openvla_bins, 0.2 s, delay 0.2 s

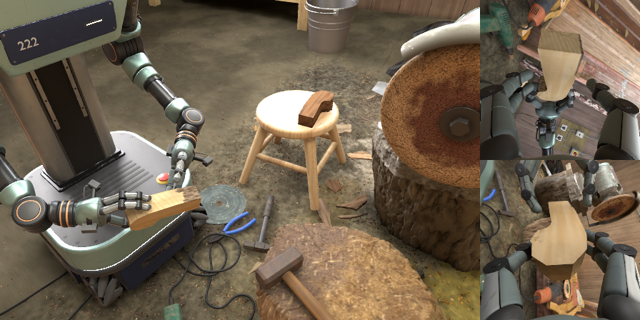R -225 121 817, 97 0 23, 19 -57 -80, 67, tips 0 -43 145, 12 41 146, -12 41 146. L -163 72 860, -8 75 -65, 30 -61 -74, 83, tips 0 51 146, 12 -49 146, -12 -50 147. Camera 950, -5 -77 -64

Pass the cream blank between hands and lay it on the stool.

128 128 128 128 128 128 107 128 128 128 128 128 128 128 128 128 129 132 125 128 128 128 147 128 126 128 128 130 128 128 130 128
